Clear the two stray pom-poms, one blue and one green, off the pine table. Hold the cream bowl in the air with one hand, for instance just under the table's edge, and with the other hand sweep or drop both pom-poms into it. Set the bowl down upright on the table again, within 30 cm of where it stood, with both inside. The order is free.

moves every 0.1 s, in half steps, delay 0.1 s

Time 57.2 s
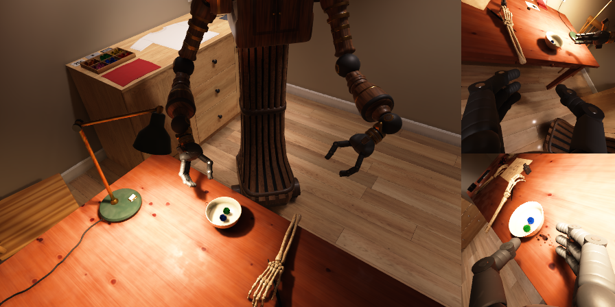C541 R457711456532557424408537489059t500461645i523538647m500538647r477538647e435656582 L583699455419550469448464577059t500540645i523462647m500462647r477462647e613653556

hold
R502500499
hold
hold
hold
R496500502
hold
hold
hold
L501498502
R501498502 L500498500
R500500500 L497500499
hold
hold
L500498500
hold
hold
L503500501
hold
hold
R499498503 L499498503
hold
R500498500 L500498500
R503500497 L504500498
R505500496
hold
hold
hold
hold
hold
hold
R497498503 L496498502
hold
R496500502
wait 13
R501498502 L502498504
R504500498
hold
hold
R500498500
L501498502
hold
R499500503 L498498501
hold
hold
L500500500
hold
hold
hold
hold
L498498501
hold
hold
L500500500
hold
hold
hold
R502500499
hold
hold
hold
hold
hold
R502498499
R503500497
hold
hold
hold
hold
hold
hold
hold
hold
L496498502
hold
L498498501
L499500498
hold
hold
hold
hold
hold
R504500498
hold
hold
hold
hold
R499498503
R502498499 L502500499
hold
hold
R500500500
hold
hold
hold
hold
hold
L499498503
R497498503
R498500501
L499500498
hold
hold
hold
L501498502
hold
hold
hold
R500498500
hold
hold
hold
hold
hold
R502500499
hold
hold
hold
hold
hold
L496500502
hold
hold
R500498500
done
